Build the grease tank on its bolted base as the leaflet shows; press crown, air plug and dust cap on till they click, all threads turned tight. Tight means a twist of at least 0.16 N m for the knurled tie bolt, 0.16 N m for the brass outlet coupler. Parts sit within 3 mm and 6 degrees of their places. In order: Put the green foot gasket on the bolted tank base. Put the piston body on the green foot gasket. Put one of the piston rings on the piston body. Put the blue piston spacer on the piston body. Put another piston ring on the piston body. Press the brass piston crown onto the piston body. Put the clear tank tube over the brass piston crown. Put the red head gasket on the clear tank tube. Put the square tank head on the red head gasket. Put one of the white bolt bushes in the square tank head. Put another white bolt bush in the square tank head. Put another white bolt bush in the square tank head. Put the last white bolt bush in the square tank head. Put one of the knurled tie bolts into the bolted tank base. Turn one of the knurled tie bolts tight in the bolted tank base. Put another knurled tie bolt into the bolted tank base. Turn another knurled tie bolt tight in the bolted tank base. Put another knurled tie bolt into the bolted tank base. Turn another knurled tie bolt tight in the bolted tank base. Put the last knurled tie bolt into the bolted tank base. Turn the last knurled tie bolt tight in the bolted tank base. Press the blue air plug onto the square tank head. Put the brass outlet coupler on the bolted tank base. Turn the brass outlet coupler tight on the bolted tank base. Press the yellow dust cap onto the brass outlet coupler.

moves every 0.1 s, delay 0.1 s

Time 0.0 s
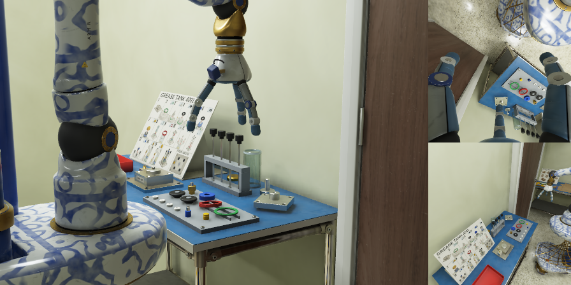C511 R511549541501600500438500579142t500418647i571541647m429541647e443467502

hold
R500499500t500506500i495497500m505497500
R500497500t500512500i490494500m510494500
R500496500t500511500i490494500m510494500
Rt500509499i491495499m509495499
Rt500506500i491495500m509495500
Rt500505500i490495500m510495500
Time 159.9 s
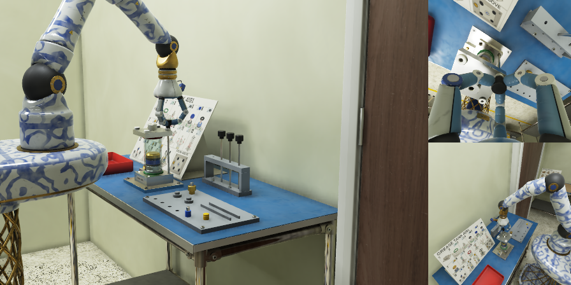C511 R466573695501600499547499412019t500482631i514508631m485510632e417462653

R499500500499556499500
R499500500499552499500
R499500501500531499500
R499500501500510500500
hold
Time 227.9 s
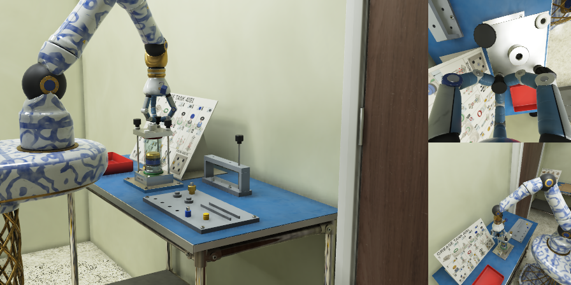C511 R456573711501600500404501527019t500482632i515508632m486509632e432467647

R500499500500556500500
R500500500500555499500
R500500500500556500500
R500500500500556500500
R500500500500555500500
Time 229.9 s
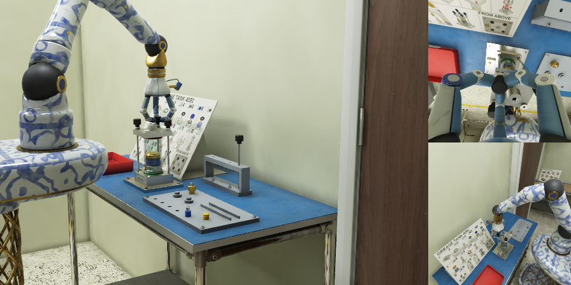C511 R456573710501600500510500401019t500482632i515509632m485509632e408465663

R500500501499532499500
R500500501499510499500
R500500501500501500500
hold
Rt500513491i481490485m518489486
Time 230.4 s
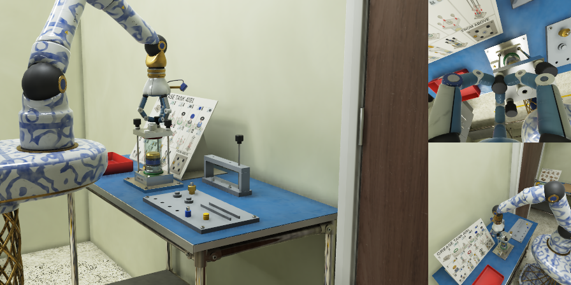C511 R456573710501600500471500404019t500482632i515509632m486509632e405466665

Rt500505497i493496496m507496496
Rt500499500i500500501m500500501
R501500501500497500500t500498500i501501500m499501500
R501501500500494500500t500498500i501501500m498501500
R500501500500486500500t500497500i502500499m498501499
R500500500499475500500t500495500i506502499m495502499
R500500500499460500500i506503500m494502500
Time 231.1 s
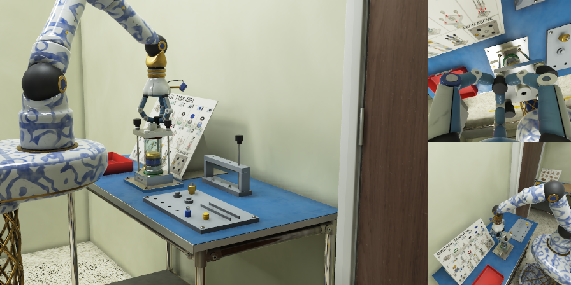C511 R456573711501600500481500402024t500480632i517510633m483511632e406466664

R500500500500449500500m496501501
R500500500500445501500t500499501
R500500499500445501500i501500500
R500500500500445501500i500499500
R500499500500445500500
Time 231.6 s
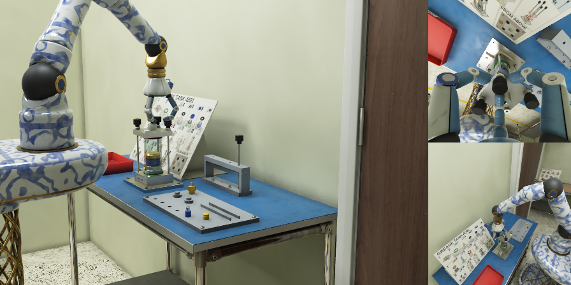C511 R456573711501600500568499427035t500475633i522513633m478513633e411465661

R500499500500444500500i499500500
R500500499500445501500
R500500499500444501500
R500500500500445500500
R500499500500445500500
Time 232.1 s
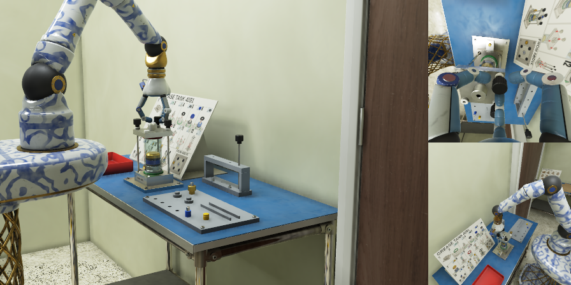C511 R456573711501600500597499525034t500475633i522513633m478513633e417464656

R500499500500445501500
R500500500500444501500
R500500500500444500500
R500500500500445500500
R500500500499445500500
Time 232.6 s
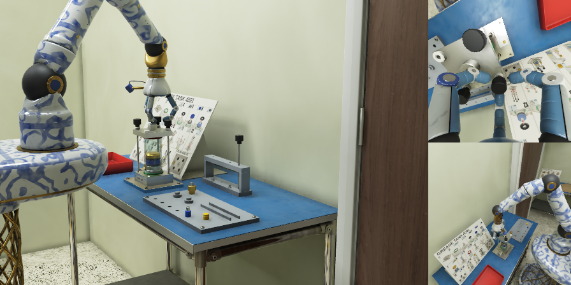C511 R456573711502600500524499597034t500475633i522513633m478513633e423464653

R500499500500445500500
R500499500500444501500
R500500499500445500500
R500500500500445500500
R500499500500445500500
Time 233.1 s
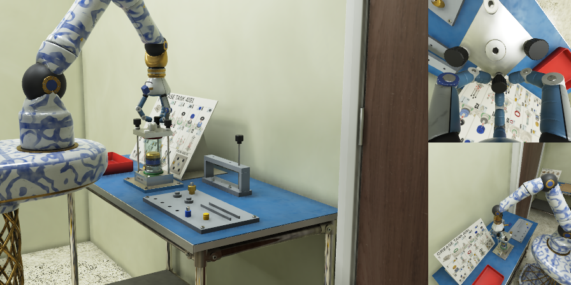C511 R456573711502600500426501567034t500475633i522513633m478513633e429466649

R500499499500444500500
R500500499500445500500
R500500500500449500500
R500500500500469500500
R500500500500490500500
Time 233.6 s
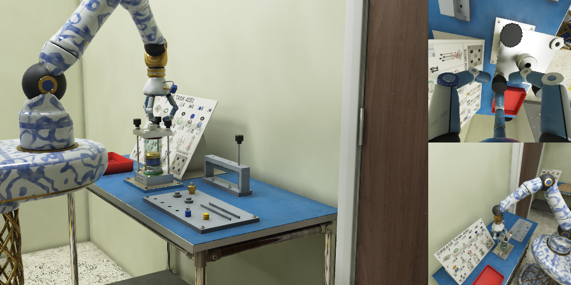C511 R456573711502600500405502469034t500475633i522513633m478513633e436468644

hold
hold
Rt500505500i496497500m505497500
hold
Ri496497500m505497500
R500500500500501500500t500503500i495498500m505497500
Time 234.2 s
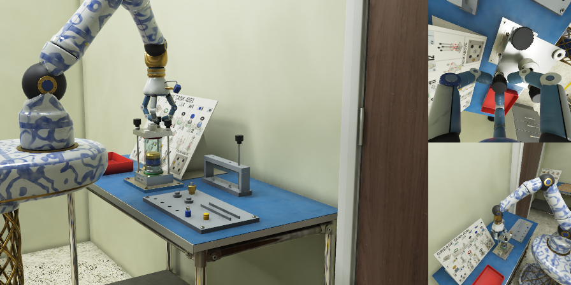C511 R456573711502600500408501460027t500479633i519511633m481511633e436468644

R500500500500502500500t500503500i495498500m505497500
R500500500500504500500t500499499i499500499m501500499
R500500500500511500500t500506495i491495493m509495493
R500500500500522500500t500513490i482490485m518490484
R500500500500537500500t500517488i477487479m523486478
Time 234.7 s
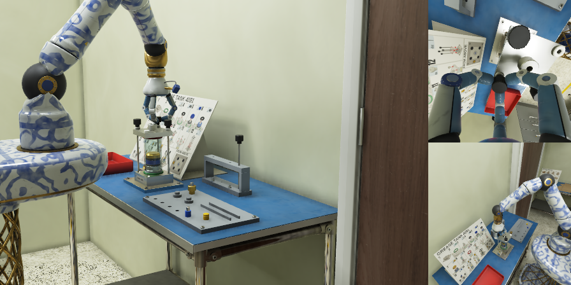C511 R456573711502600500405502469021t500481632i516509632m485509633e436468645

R500499500500549500500i477488481m522486480
R500499499500555500500t500516490
R500499499500556500500
R500499499500556500500
R500499499500556500500m521485480
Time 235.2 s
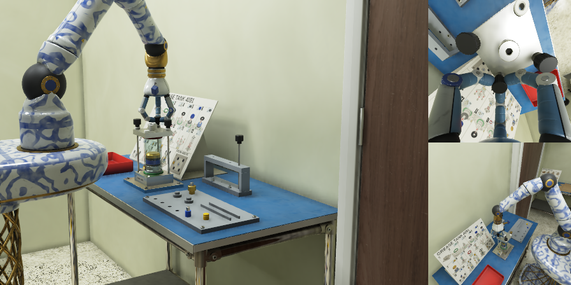C511 R456573711501600500417501556019t500482631i516508632m486509632e430466648

R499500499500556500500
R499500500500556500500
R499500500500555500500
R499500500500555500500
R499500500500556500500
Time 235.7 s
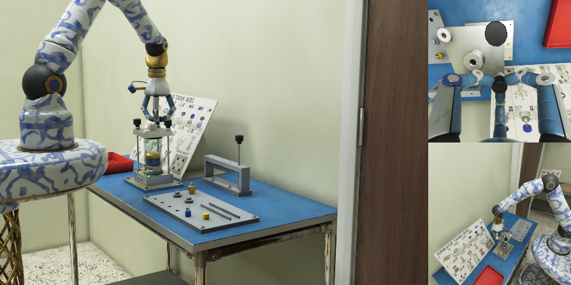C511 R456573711501600500511500599019t500482631i516508632m486509632e424465652

R499500500500556499500
R499500500500556499500
R499500500500556500500
R500500500500556500500
R500500501500556499500
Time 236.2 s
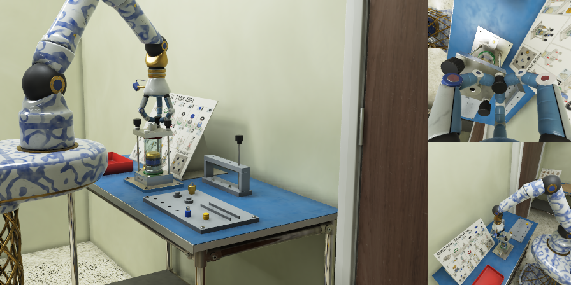C511 R456573710501600500593499537019t500482631i516508632m486509632e418464656

R500500501500556499500i476489480m521484479
R500500501500556500500
R500500501500556500500
R500500501500556499500
R500500501500555499500
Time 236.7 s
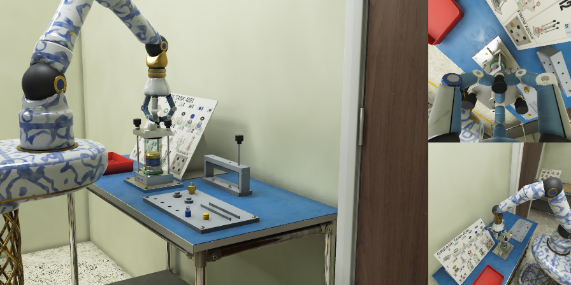C511 R456573710501600500576500435019t500482631i516508632m486509632e412465660

R501500501500555499500
R501500501500556499500
R501500501500552499500
R501500501500532500500
hold
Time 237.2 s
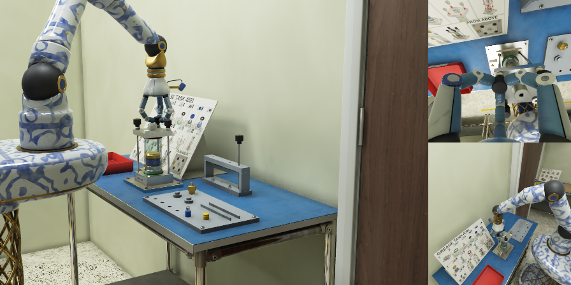C511 R456573710501600500481500402019t500482631i516508632m486509632e406466664

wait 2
Rt500508495i486494491m512490491
Rt500499500i499500500m501500500
R501500500499498500500i501500500m499500500
R501500500499495500500t500498500i501501500m499501500
R501501500500486500500t500498500i502501500m499501500
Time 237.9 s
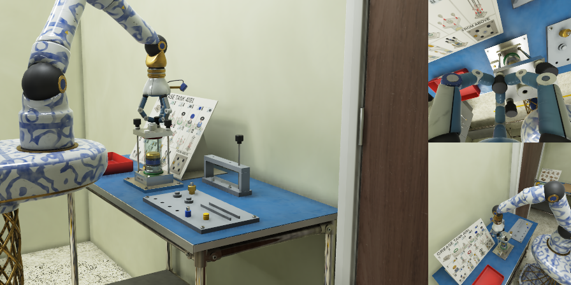C511 R456573710501600500472500404021t500481632i516509632m485510633e405466665

R500501500500474500500t500497500i502501500m498501500
R500500500500460500500t500495500i505503500m494503499
R500500500500450500500t500496501
R500500499500445501500i503502500m496501500
R500500499500445501500
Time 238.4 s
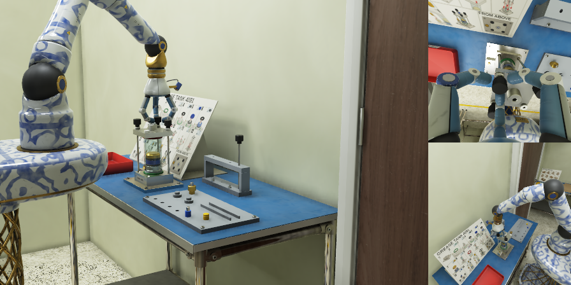C511 R456573711502600500531499405032t500476632i521512632m480513632e409465662

R500499500500444500500
R500499500500445500500
R500500500500444501500
R500500500500444501500
R500499500500445500500
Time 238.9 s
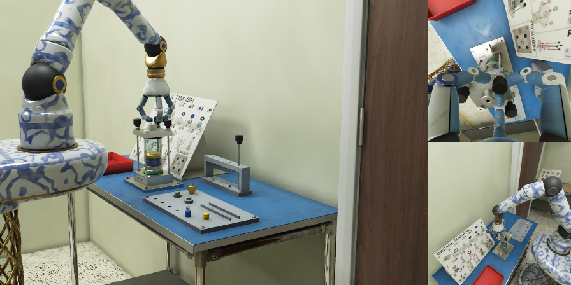C511 R456573711502600500599498483034t500475633i522512632m478513633e415464658

R500499500500445500500
R500500499500445501500
R500500499499445501500
R500500500500444500500
R500500501500444500500
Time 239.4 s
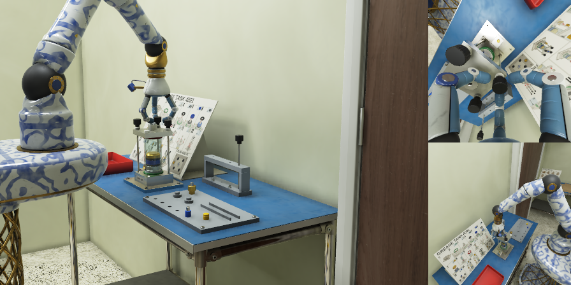C511 R456573710501600500563499578034t500475633i522512632m478513633e420464654

R500500500500445500500
R500500500500445501500
R500499499500445501500
R500499500500445500500
R500500500500445500500
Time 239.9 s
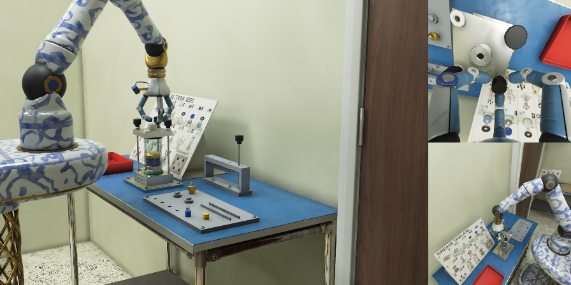C511 R456573710501600500460501592034t500475633i522512632m478513633e427465650

R500500500500445500500
R500499500500445500500
R500499499500445500500
R500500500500445500500
R500500500500449500500
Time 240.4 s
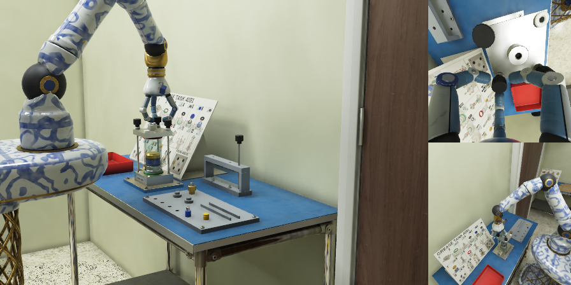C511 R456573710501600500400502509034t500475633i522512632m478513633e433467646

R500500500500468500500
hold
hold
hold
Rt500506500i496498500m504498500
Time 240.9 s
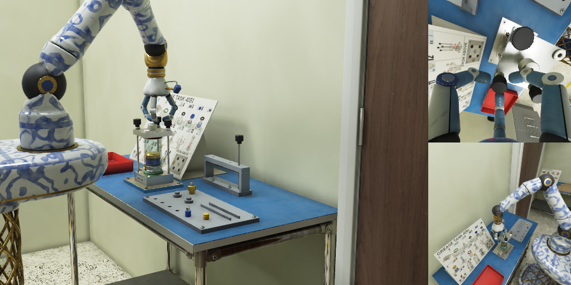C511 R456574711502600500408501460034t500475633i522512632m478513633e437468644

hold
Rt500506500i496498500m504498500
Ri496498500m504497500
R499499500500502500500t500498500i496498500m504497500
R499499499500504500500i496498500m504498500
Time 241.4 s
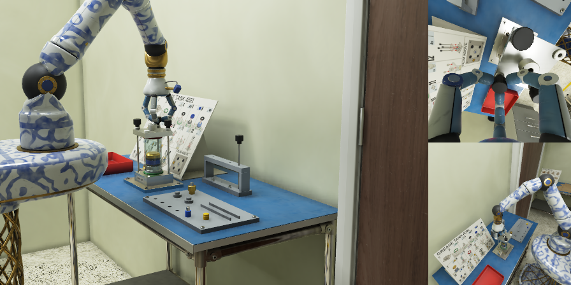C511 R456573711502600500408501461024t500481633i518510632m482510633e437468644

R500500499500511500500i500501500m502499500
R500500500500522500500t500508496i491495494m509495494
R500500500500537500500t500515492i484491487m517491487
R500500500500549500500t500519487i477487479m523486478
R500500500500555500500i478488481
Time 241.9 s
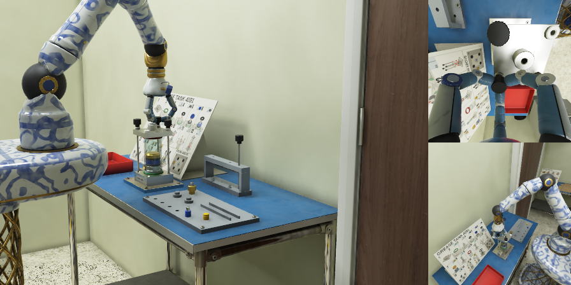C511 R456574711502600500400502506019t500482632i515508632m486509632e434467646

R500500500500556500500m522486480
R500500500500556500500t500517488
R500500499500555500500
R500500499500556500500
R500500499500556500500
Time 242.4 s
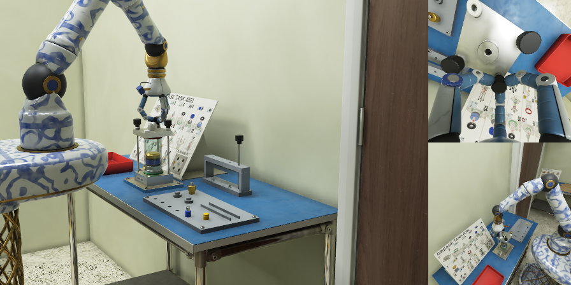C511 R456573711501600500458500591019t500482632i515509632m486509632e427465650

R499500499500556500500
R499500499500556500500
R499500499500555500500
R499500499499555500500
R499500499499556500500
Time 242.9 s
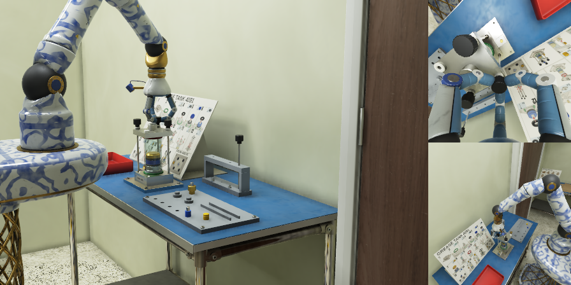C511 R456573711501600500560499580019t500482632i515509632m486509632e421464654

R499500499500556499500
R499500499500557499500
R499500500500556500500
R499500500500556500500
R499500500500556499500
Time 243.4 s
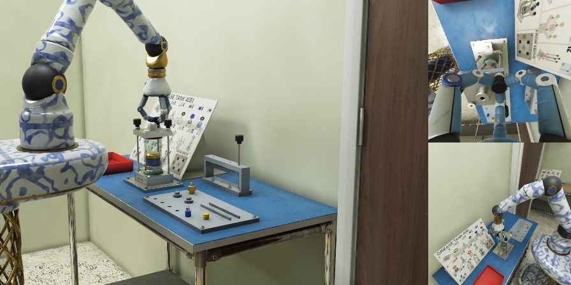C511 R456573710501600500599499483019t500482632i515509632m486509632e415464658

R499500500500555499500
R499500500500555500500
R500500500500555500500
R500500500500556499500
R500500501500556499500
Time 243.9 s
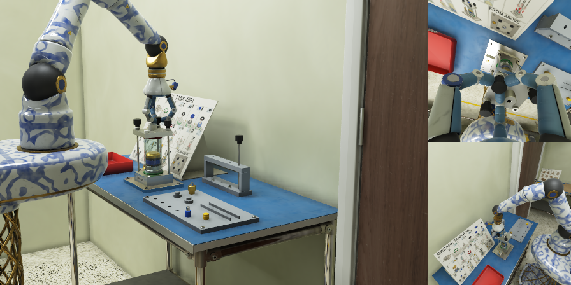C511 R456573710501600500532500405019t500482632i515509632m486509632e410465662

R500500501500552500500
R500500501500532500500
hold
hold
hold
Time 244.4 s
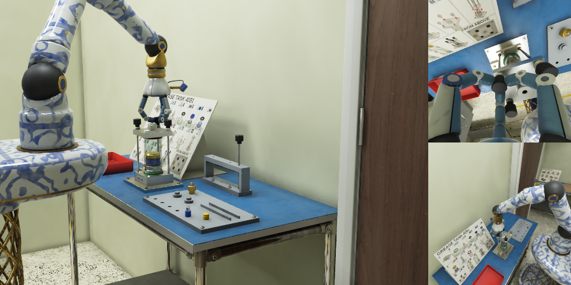C511 R456573710501600500471501404019t500482632i515509632m486509632e405466665

Rt500509495i487493492m512492491
Rt500499500i499500500m501500500
R501500500500498500500i501500500m499500500
R501501500500495500500t500498500i501501500m499501500
R500501500499486500500t500498500i502501500m499500500
R500500500499474500500t500497500i502501500m498501500
R500500500500461500500t500495500i506502500m494503500
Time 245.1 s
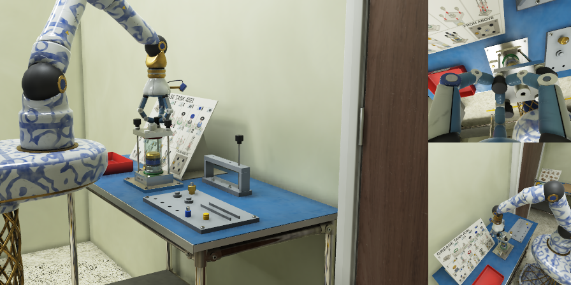C511 R456573710501600499487500401024t500480632i517511632m484510633e406466665

R500500499500450500500m493503499
R500500499500446500500m496502500
R500500500500446501500m499500500
R500499500500445501500
R500499500500446501500
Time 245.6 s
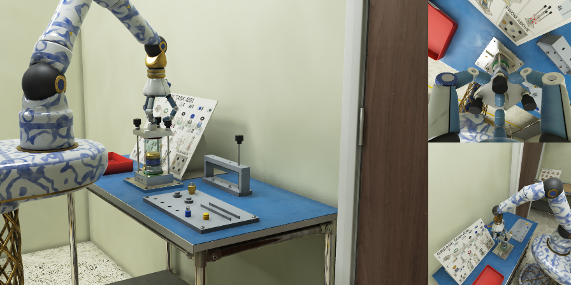C511 R456574710501600500575499433035t500475632i522512632m478513632e411465661

R500500500500446500500
R500500500500446500500
R500500500500446501500
R500500500500446501500
R500500500500445500500
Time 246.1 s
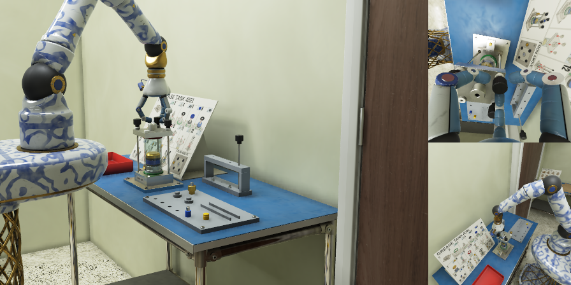C511 R456574711501600500595499532034t500475632i522512632m478513632e417464657

R500499499500446500500
R500499499500446501500
R500500500500446501500
R500500500500446500500
R500500500500446500500
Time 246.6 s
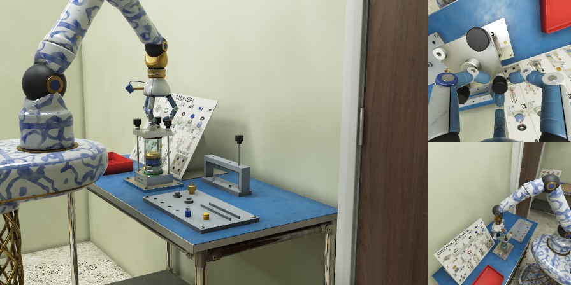C511 R456574710501600500519500598034t500475632i522512632m478513632e423464653

R500499500500446500500
R500499500500446500500
R500500500500446500500
R499500500500446500500
R500500500500445500500
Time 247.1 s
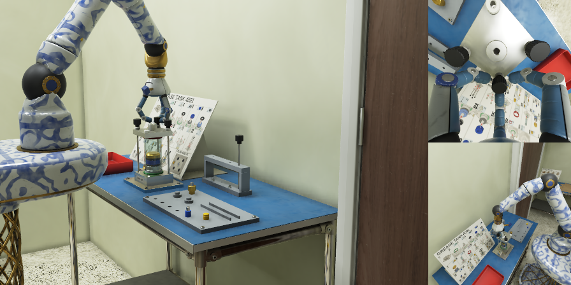C511 R456574710502600500424501565034t500475632i522512632m478513632e429466649

R500499500500450500500
R500499500500470500500
R500500500500490500500
hold
hold
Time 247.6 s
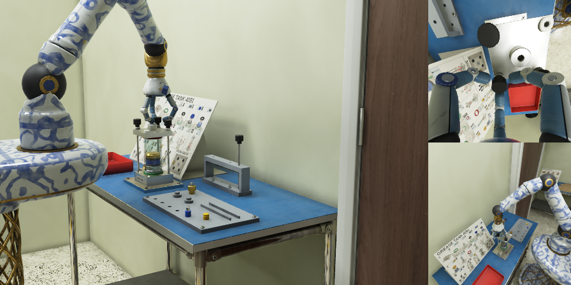C511 R456573710502600500401502511034t500475632i522512632m478513632e433467646

Rt500503500i498499500m502499500
Rt500505500i496498500m504498500
Rm504498500
R500500500500501500500t500504500i496498500m504498500
R500500500500502500500i496498500m504497500
R500500500500504500500t500503500i496498500m504497500
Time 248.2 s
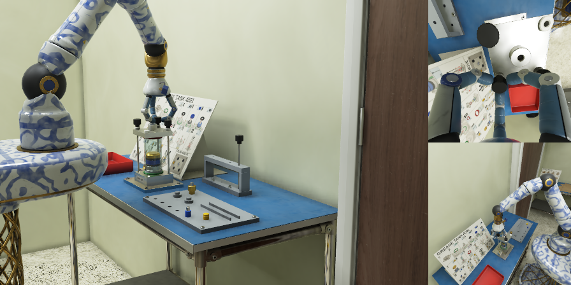C511 R456574710502600500401502512024t500480632i518510632m483510632e433467646

R499500500500511500500t500498500i496498500m500499500
R500500500500522500500t500502498i496498497m504497497
R500500499500537500500t500510494i487493490m513492490
R500500500500549500500t500516490i481489484m520488483
R500499500500553500500t500517489i478488481m522487480
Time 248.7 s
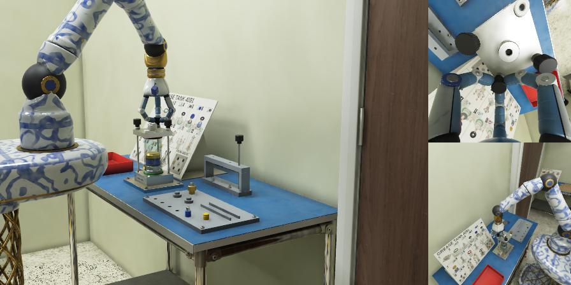C511 R456574711502600500416501555019t500482631i515508631m485509632e431466648

R500499500500555500500
R500499499500555500500
R500499499500555500500m522486480
R500499499500555500500
R500499499500555500500
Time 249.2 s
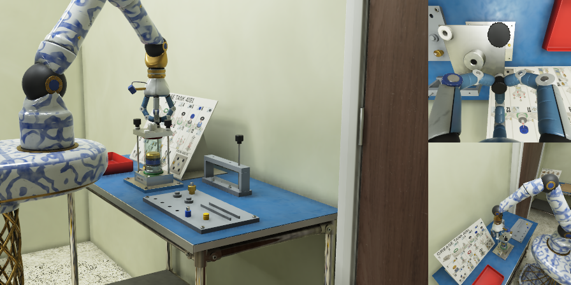C511 R456574711501600500507500600019t500482631i514508631m485509632e424465652

R500500499500554500500
R500500499500555499500
R500500499500555499500
R500500499500555500500
R500500499500555500500
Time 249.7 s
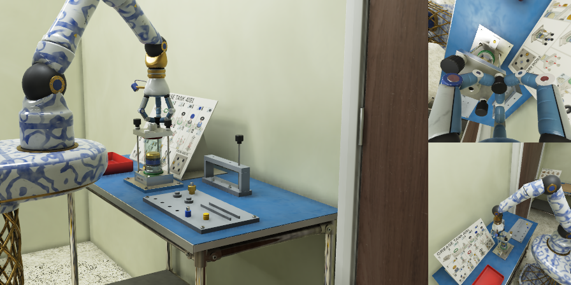C511 R456574711502600500585499553019t500482631i514508631m485509632e419464656

R499500499500554499500
R499500499500554499500
R499500499500555500500
R499500499500555500500
R499500499500554499500
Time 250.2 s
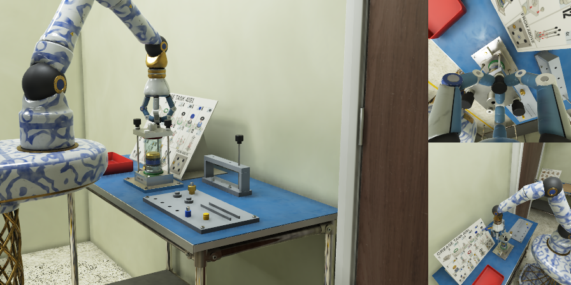C511 R456574711501600500581499442019t500482631i515508631m485509632e413465659

R499500499500554499500
R500500500500551500500
R500500500500532500500
Ri476490480m519483480
hold
